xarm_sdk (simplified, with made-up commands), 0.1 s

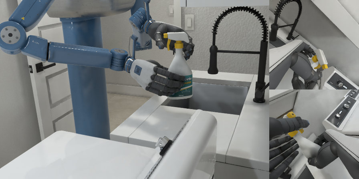R 532 -305 183, 82 47 -32, 50 -87 -1, 50, tips 21 29 176, 29 100 178, 5 101 178, -18 101 173, -40 97 155. L 518 -307 305, 41 -84 -35, -85 -49 20, 85, tips 22 -14 177, 30 -120 178, 6 -120 178, -18 -121 172, -39 -124 155. Camera 892 -1422 537, -42 85 -32, 90 43 -5
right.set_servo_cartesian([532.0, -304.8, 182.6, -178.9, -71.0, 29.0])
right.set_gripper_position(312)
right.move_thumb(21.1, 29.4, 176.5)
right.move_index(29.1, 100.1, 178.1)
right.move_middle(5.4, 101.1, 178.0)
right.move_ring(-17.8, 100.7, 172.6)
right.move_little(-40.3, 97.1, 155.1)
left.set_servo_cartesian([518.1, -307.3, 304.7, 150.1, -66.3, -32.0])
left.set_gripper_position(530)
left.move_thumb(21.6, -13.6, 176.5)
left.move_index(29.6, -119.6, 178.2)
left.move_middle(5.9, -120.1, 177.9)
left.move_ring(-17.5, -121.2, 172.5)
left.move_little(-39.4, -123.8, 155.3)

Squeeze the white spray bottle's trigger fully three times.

right.set_servo_cartesian([532.0, -304.9, 184.0, -178.9, -71.1, 29.0])
right.set_gripper_position(218)
right.move_thumb(23.9, 60.3, 168.7)
right.move_index(28.9, 83.0, 174.0)
right.move_middle(5.9, 92.3, 175.7)
right.move_ring(-17.1, 94.9, 171.0)
right.move_little(-39.2, 97.1, 155.1)
left.set_servo_cartesian([518.2, -307.2, 305.1, 150.2, -66.3, -32.1])
left.set_gripper_position(532)
left.move_thumb(21.7, -13.2, 176.5)
left.move_index(29.6, -119.0, 178.2)
left.move_middle(5.9, -119.6, 177.9)
left.move_ring(-17.6, -121.2, 172.5)
left.move_little(-39.4, -123.8, 155.2)
